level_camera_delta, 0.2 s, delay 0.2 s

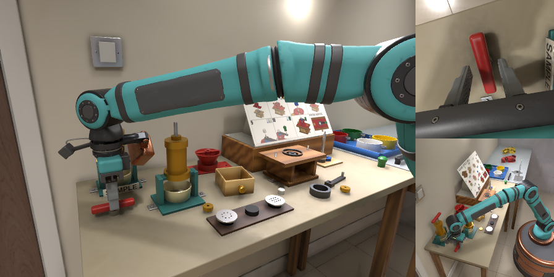R -228 306 531, 0 100 0, -46 0 89, 40. Camera 344, 0 27 96, 100 -1 0

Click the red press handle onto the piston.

R500511500500500500500
